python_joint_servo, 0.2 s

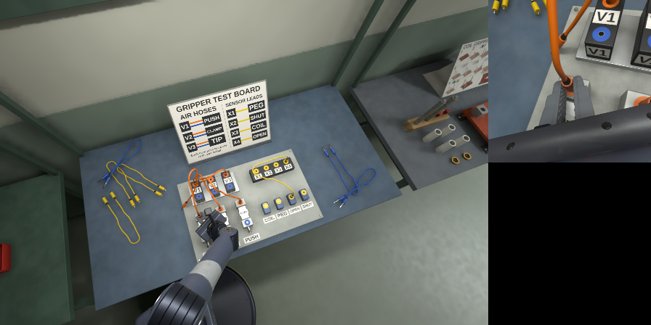R joints 48 29 111 65 50 -126, 427 -174 73, 62 35 -70, 50 -87 1, 13. Torso joints 438. Base. Camera 210 -249 1086, 35 -16 -92, -34 -94 3
arm.servo_j([0.833, 0.500, 1.945, 1.128, 0.876, -2.199])
arm.gripper.move(0.013)
torso.move(0.438)
base.move(0.000, 0.000, 0.000)

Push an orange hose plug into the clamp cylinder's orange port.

arm.servo_j([0.826, 0.501, 1.942, 1.106, 0.871, -2.176])
arm.gripper.move(0.000)
